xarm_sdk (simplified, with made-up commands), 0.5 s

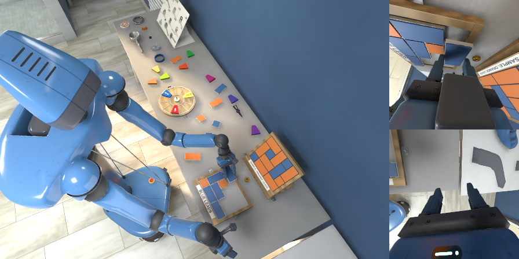R 635 -388 1008, 47 -15 -87, 57 -70 43, 59. L 661 7 887, 27 -47 -84, 88 48 2, 46. Base. Camera 514 -481 2178, -4 51 -86, 100 5 -2
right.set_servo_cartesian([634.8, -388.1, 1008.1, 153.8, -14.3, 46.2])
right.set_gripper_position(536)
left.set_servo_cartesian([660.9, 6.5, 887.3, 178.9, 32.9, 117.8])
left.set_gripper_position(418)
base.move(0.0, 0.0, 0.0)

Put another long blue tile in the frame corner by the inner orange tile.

right.set_servo_cartesian([634.7, -388.0, 1008.2, 153.8, -14.3, 46.2])
left.set_servo_cartesian([658.9, 0.0, 873.7, 179.0, 32.9, 117.7])
left.set_gripper_position(325)
base.move(0.0, -0.2, 0.0)
